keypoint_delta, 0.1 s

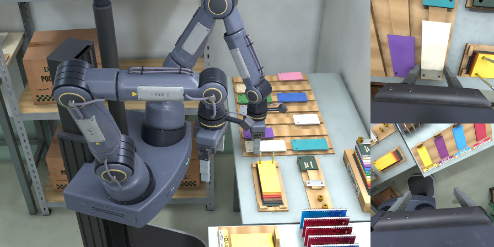R 37 857 966, 0 100 0, -34 0 -94, 110. L 203 1155 1388, 0 100 1, 0 1 -100, 64. Base. Camera 1170, -2 61 80, 100 4 0

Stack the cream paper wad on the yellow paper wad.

R500500500 L500502500500499516501500482 B500500500
